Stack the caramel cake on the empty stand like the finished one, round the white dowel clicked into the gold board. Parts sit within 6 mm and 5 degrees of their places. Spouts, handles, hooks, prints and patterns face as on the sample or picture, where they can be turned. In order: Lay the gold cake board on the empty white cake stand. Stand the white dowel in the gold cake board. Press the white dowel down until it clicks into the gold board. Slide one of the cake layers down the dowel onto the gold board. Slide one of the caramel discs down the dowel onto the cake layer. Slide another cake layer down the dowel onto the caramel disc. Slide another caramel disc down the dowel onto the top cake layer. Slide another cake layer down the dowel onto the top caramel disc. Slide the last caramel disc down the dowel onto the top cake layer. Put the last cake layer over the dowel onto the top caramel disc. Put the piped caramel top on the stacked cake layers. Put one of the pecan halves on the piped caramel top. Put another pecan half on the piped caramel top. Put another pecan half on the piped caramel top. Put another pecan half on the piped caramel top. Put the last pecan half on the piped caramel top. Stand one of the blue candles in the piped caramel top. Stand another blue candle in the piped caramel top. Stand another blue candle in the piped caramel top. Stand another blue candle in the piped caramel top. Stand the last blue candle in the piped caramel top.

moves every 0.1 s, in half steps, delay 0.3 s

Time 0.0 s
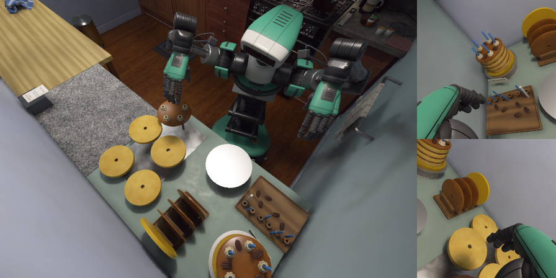C561 R476639378500600500466500406096t515488623i521606624m504606625r487607622l472604602e463646462 L580630338500600500534500594096t515512623i521394624m504394625r487393622l472396602e644637392

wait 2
R507502496499500496500
R516506491496500490500
R526512484494498481500
R538514479491498473500e493510504
R551516476491498463500e493510504
R562514473491500454500e491514502 L501498501
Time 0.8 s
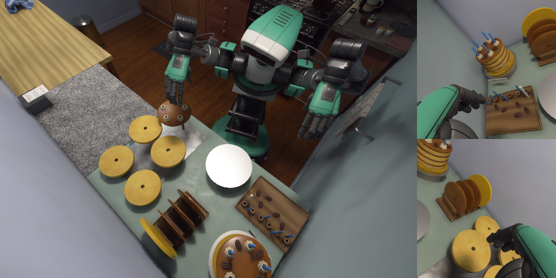C561 R479641376507600498466500406096t515488623i521606624m504606625r487607622l472604602e462647461 L580630338500600500534500594096t515512623i521394624m504394625r487393622l472396602e644637392

R571514474493500444500e489520499
R581508476495502435500e487522504
R586502479498506423500e486524505
R589490482504508412500e486526505
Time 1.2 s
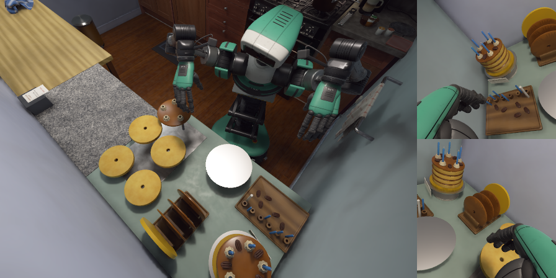C561 R493643371538592492468505405096t515488623i521606624m504606625r487607622l472604602e461650461 L580630338500600500534500594096t515512623i521394624m504394625r487393622l472396602e644637392

R584478486512512400500e484530506
R576466488521514392500e484532506
R560454489530516384500e483536508
R538448485542518376500e484534509
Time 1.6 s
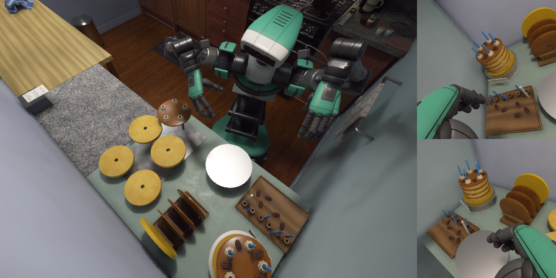C561 R513641367583555491472527408096t515488623i521606624m504606625r487607622l472604602e458655462 L580630338500600500534500594096t515512623i521394624m504394625r487393622l472396602e644637392

R511446479553520368500e484536515
R482454468562520363500e484540515
R452470459572520359500e485538516
R429466454574518358500e489528512
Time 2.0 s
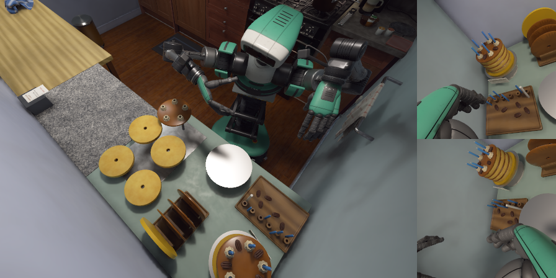C561 R522627363596476482502565424096t515488623i521606624m504606625r487607622l472604602e455662464 L580630338500600500534500594096t515512623i521394624m504394625r487393622l472396602e644637392

R414438459565516363500e497508506
R410412469556512368500
R409412480549508369500
R412432486545504368500
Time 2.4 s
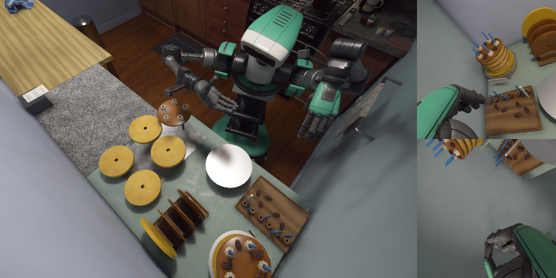C561 R506616352535424445564562454096t515488623i521606624m504606625r487607622l472604602e453667466 L580630338500600500534500594096t515512623i521394624m504394625r487393622l472396602e644637392

R414454491542498368500
R424474496539496367500e506480503
R436488501536494370500e507478505
R450500507530494373500e507478505
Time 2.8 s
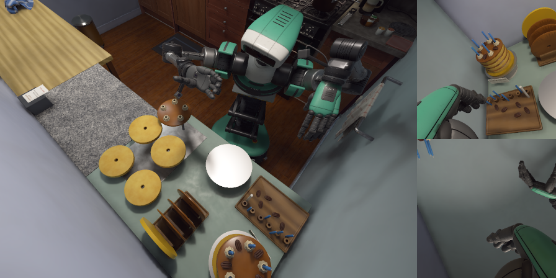C561 R485603348468448421593497464096t515488623i521606624m504606625r487607622l472604602e454663466 L580630338500600500534500594096t515512623i521394624m504394625r487393622l472396602e644637392

R463514509529496377500e506484503
R473530506531502388500e507482499
R482556500539510406500e509482492
R490574501545514419500e510480491
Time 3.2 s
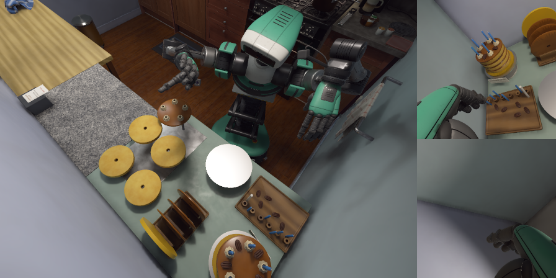C561 R473605348451510413560431459096t515488623i521606624m504606625r487607622l472604602e455659467 L580630338500600500534500594096t515512623i521394624m504394625r487393622l472396602e644637392

R500594503548514422500e508488488
R510618505551514422500e504500486
R515628508550514425500
R522618515549514434500
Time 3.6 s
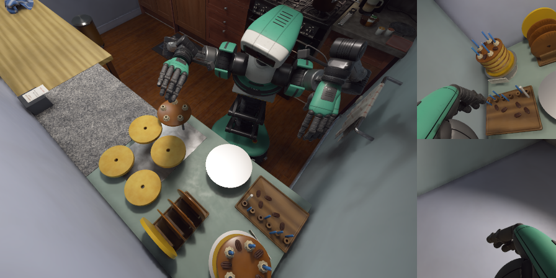C561 R472622349469562428507426433096t515488623i521606624m504606625r487607622l472604602e457656466 L580630338500600500534500594096t515512623i521394624m504394625r487393622l472396602e644637392

R526600523545514443500
R528582525541512452500
R526566525536510462500
R520552522528508472500
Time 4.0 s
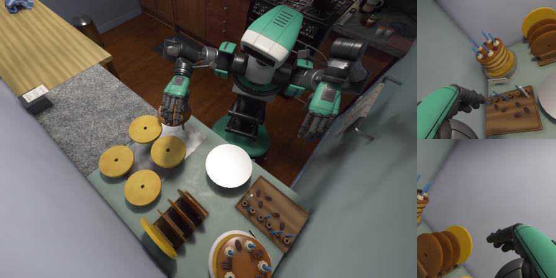C561 R477648353501590456470459414096t515488623i521606624m504606625r487607622l472604602e456658463 L580630338500600500534500594096t515512623i521394624m504394625r487393622l472396602e644637392

R515538519522508480500
R511524515515506487500
R505510509509502492500
R503502503
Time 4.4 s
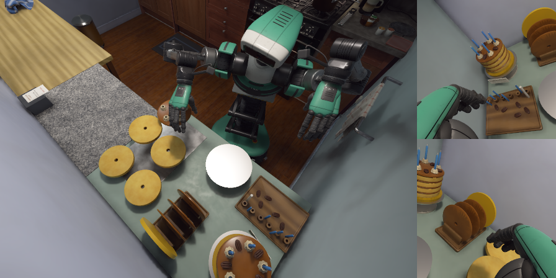C561 R482660358520595476458486411096t515488623i521606624m504606625r487607622l472604602e456660461 L580630338500600500534500594096t515512623i521394624m504394625r487393622l472396602e644637392

hold
hold
hold
hold
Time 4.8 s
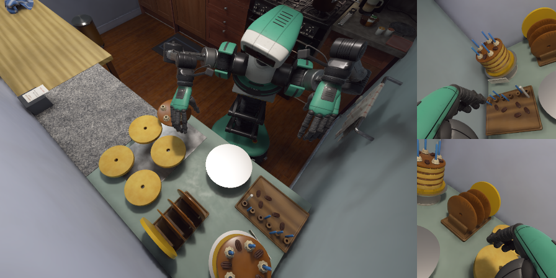C561 R483662359523595479456491410096t515488623i521606624m504606625r487607622l472604602e456660461 L580630338500600500534500594096t515512623i521394624m504394625r487393622l472396602e644637392

Ri499500500m500487500r500495501
Ri496500500m500461491r500472499l501485506
Ri495500500m501444468r501440477l505454502
Ri496500500m502454454r502442452l507437477
Rm502478460r505467448l506453454
Rr503493468l504482458
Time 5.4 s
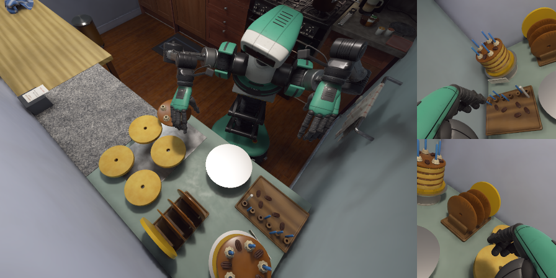C561 R483662359523595479456491410083t515488623i518606624m504566614r485573619l473585609e456660461 L580630338500600500534500594096t515512623i521394624m504394625r487393622l472396602e644637392

Rr500500489
Rr500500497l501500496
R501504499t500504501i499491501l500501498
R502518493494502497500t500510501i499485501l500501498
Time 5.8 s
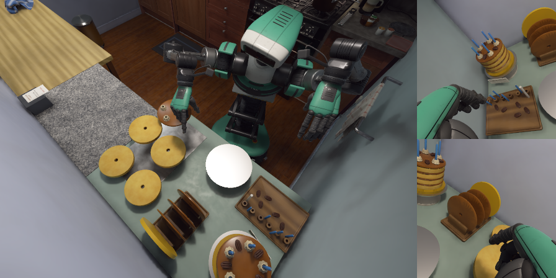C561 R483662359523595479456491410072t515488623i516605624m506544575r491540567l478538562e456660461 L580630338500600500534500594096t515512623i521394624m504394625r487393622l472396602e644637392

R504538480489506491500t500511501i500484501
R506560462485510484500t500513500i500487500
R508566452484512482500t500512500i500487500
R505554458488510487500t500513500i500487500
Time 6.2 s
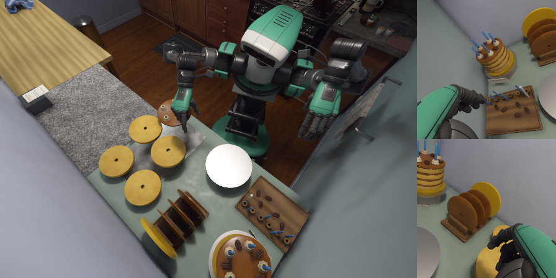C561 R484665357525594475454489412056t515497624i515591625m506544574r490540566l478539560e455662462 L580630338500600500534500594096t515512623i521394624m504394625r487393622l472396602e644637392

R504532472492506491500t500513500i500489500
R502512487t500511500i500495500
Rt499500500
Rt500508499i501489498m500500498r500500498l500500499
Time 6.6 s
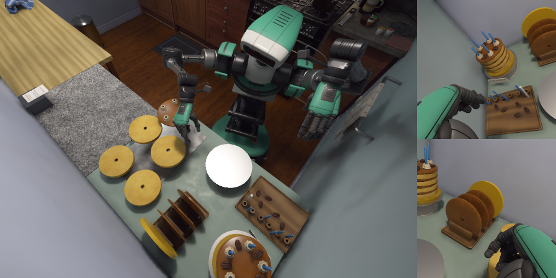C561 R485676348532588466448487416033t515512624i515575625m506544574r490540566l478539560e454668461 L580630338500600500534500594096t515512623i521394624m504394625r487393622l472396602e644637392

Rt500501500i500499500m500499500r499500500l501500500
Rt500504500
R501494501t500506500i500497500m500500501r500501500 L500494503
R503480503499500501500t501516497i501485497m500500497r500500497l500500497e502500496 L501482504e493498490
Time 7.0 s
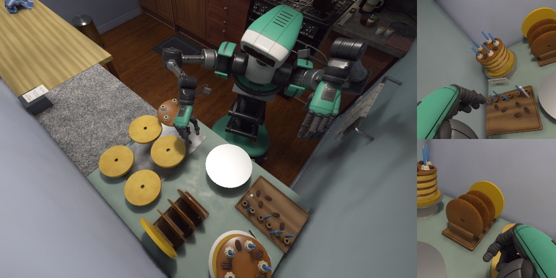C561 R485676348532588465447486416021t515519624i516568624m506544573r490540565l479539559e454668460 L580630338500600500534500594096t515512623i521394624m504394625r487393622l472396602e644637392

R501464504t500502500i500499500m500501500r501500500l500499500e503496494 L501466507499500501500e491492487
R501452504497500500500t500496501i499507501r500500501l500500501e506484495 L504454507e489478491
R503448506i499511502e509480492 L504450507e482472495
R501444501e512474492 L500446503499500499500e479466500
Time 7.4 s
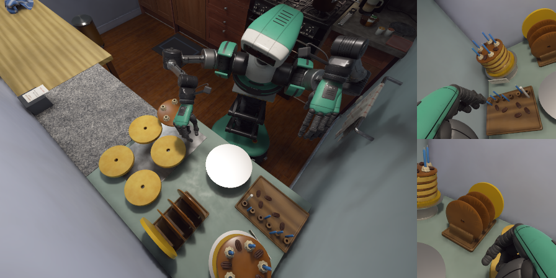C561 R485672348532588464447485416008t516529623i516562624m507543572r490540564l479539558e454667460 L580626339500600499534501594096t515512623i521394624m504394625r487393622l472396602e643636391

R500454500e513472494 L500454500e483466502
R500460500e512472495 L499458499e489466502
R500458500e511468498 L501458499e491464505
R500456500e511466498 L500458500e491462505
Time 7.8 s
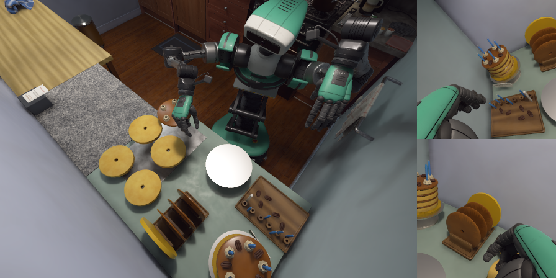C561 R485661349532588464447485416022t515522625i515572626m507544574r490540566l479539560e457662458 L580615340500600499534501594096t515512623i521394624m504394625r487393622l472396602e639629391

R500458500e513468499 L500460500e491464505
R500456500e513466496 L499456499e490462507
R501460499e513466499 L499458499e490462507
R499460499e513468496 L499458499e490462507
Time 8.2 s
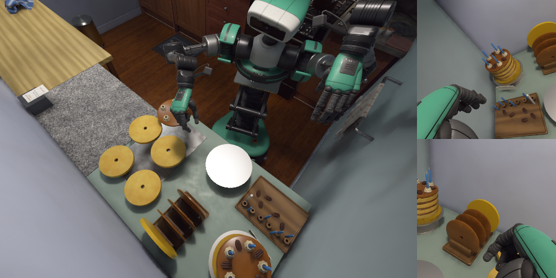C561 R485652349532588464447485416022t515522625i515572626m507544574r490540566l479539560e459656458 L580606340500600499534501594096t515512623i521394624m504394625r487393622l472396602e637621392

R500458497e514470495 L500458497e487462506
R499458499e514472495 L500460497e484464506
R500466500e513476494 L500466497e486470505
R499472499e515484492 L497470497e484474503
